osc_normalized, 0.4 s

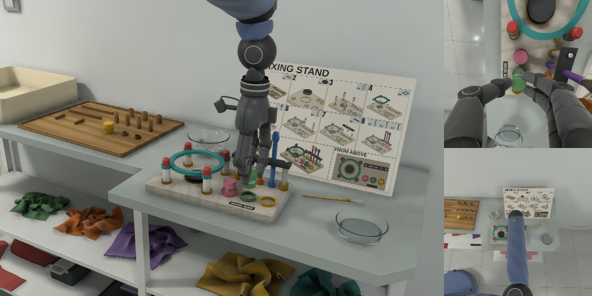R 759 -542 93, 1 0 -100, 91 42 1, 20, tips 0 -23 176, 15 18 178, -15 21 178. Base. Camera 134 -1137 518, 62 68 -40, 75 -66 3

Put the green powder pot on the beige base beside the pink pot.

[0.002, 0.007, -0.097, 0.000, 0.000, 0.000, 0.93, 0.000, 0.000, 0.000, 0.000, 0.000, 0.000, 0.000, 0.000, 0.000, 0.000, 0.000, 0.000]
